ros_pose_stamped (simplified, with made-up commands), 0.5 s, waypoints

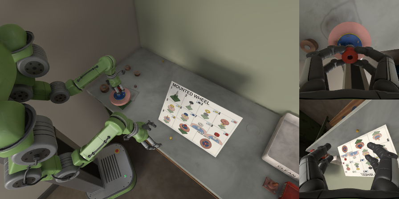R 453 -209 215, 54 -14 -83, 18 98 -5, 90, tips 19 -53 146, 18 53 146, -18 53 147, -18 -53 147. L 374 228 143, 0 -1 -100, 27 -96 1, 18, tips 18 19 129, 18 -15 130, -18 -14 130, -18 17 130. Base. Camera 365 -520 1017, 16 55 -82, 91 -40 -8
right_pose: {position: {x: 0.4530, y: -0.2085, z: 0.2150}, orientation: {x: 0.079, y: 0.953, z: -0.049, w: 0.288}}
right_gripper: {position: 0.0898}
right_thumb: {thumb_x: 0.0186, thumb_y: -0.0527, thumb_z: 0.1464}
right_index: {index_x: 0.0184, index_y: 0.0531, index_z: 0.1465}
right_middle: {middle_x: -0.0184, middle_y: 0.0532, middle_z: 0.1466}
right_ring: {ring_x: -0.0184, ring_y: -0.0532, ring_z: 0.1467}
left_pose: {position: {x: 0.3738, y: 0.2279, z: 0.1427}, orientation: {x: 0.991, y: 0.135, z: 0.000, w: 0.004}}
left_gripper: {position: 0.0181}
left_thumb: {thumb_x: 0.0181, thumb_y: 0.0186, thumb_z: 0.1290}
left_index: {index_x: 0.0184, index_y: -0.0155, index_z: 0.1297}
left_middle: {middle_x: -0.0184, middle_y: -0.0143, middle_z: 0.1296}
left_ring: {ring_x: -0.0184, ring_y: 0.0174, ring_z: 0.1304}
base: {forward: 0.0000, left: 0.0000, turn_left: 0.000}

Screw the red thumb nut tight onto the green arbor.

right_pose: {position: {x: 0.4529, y: -0.2086, z: 0.2149}, orientation: {x: 0.080, y: 0.953, z: -0.048, w: 0.287}}
right_thumb: {thumb_x: 0.0185, thumb_y: -0.0532, thumb_z: 0.1464}
right_index: {index_x: 0.0184, index_y: 0.0539, index_z: 0.1464}
right_middle: {middle_x: -0.0184, middle_y: 0.0536, middle_z: 0.1464}
right_ring: {ring_x: -0.0184, ring_y: -0.0526, ring_z: 0.1468}
left_pose: {position: {x: 0.3736, y: 0.2277, z: 0.1368}, orientation: {x: 0.991, y: 0.135, z: 0.000, w: 0.000}}
left_gripper: {position: 0.0032}
left_thumb: {thumb_x: 0.0181, thumb_y: 0.0150, thumb_z: 0.1273}
left_index: {index_x: 0.0184, index_y: -0.0052, index_z: 0.1245}
left_middle: {middle_x: -0.0184, middle_y: -0.0044, middle_z: 0.1236}
left_ring: {ring_x: -0.0184, ring_y: 0.0047, ring_z: 0.1239}
base: {forward: 0.0001, left: 0.0000, turn_left: 0.000}
